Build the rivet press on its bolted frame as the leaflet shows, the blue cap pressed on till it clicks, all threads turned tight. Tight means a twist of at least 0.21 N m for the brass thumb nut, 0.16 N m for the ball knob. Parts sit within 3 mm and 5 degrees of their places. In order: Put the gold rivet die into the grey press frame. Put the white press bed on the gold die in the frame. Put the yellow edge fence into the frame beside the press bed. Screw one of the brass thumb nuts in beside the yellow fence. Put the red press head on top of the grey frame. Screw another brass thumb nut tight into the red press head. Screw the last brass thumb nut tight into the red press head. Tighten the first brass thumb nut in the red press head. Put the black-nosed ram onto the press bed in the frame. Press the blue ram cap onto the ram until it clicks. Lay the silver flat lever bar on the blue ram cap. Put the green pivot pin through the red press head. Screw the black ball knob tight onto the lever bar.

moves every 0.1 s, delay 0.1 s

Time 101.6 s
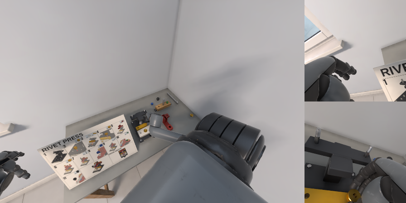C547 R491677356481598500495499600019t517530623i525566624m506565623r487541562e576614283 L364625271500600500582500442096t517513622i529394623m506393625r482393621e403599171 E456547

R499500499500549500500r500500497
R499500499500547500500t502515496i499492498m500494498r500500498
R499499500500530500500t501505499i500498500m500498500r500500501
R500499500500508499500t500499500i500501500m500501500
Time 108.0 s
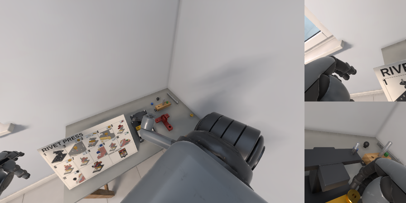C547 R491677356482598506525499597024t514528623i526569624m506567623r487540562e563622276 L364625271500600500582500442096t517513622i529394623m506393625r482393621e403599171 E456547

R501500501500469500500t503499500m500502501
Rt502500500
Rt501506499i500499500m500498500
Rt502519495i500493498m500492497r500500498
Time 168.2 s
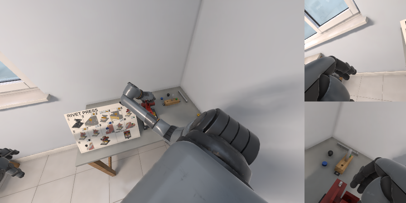C547 R491643383496598521594496534036t517520623i526573625m506573624r487540566e528620301 L364618271500600500582500442096t517513622i529394623m506393625r482393621e402597172 E456547

R491492485500483496500e508506488
R492495486500483496500
R493497487501483495500
R493498488501483496500 L501499500
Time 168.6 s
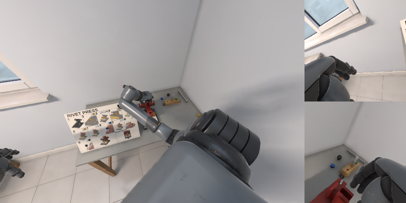C547 R488639377497598521583491555036t517520623i526573625m506573624r487540566e531622297 L364618271501600500582500442096t517513622i529394623m506393625r482393621e402597172 E456547

R494499488501483496500
R494498488502483496500
R494498488502483496500
R494498488502483496500
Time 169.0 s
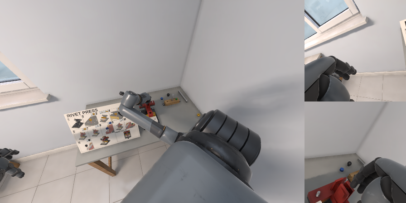C547 R485638372498597522565484574036t517520623i526573625m506573624r487540566e539624293 L365618271500600500582500442096t517513622i529394623m506393625r482393621e402597172 E456547

R494499489502483496500
R495499490503483497500e523497498
R495499490503482497500e525496499
R495498489503483497500e523496498
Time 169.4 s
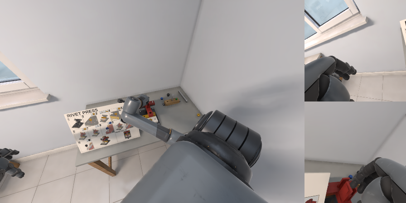C547 R483637367498597525543478588036t517520623i526573625m506573624r487540566e548623292 L365618271500600500582500442096t517513622i529394623m506393625r482393621e402597172 E456547

R494498489503483498500e523495498
R495499489503483498500
R495499489504483498500
R495498490504483498500
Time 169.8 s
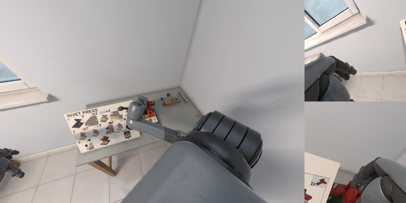C547 R480636362495596529518472594036t517520623i526573625m506573624r487540566e558621291 L365618271500600500582500442096t517513622i529394623m506393625r482393621e402597172 E456547

R495499489504483498500
R495499489504483498500
R495498489504483499500
R495499489504482500500e525485503
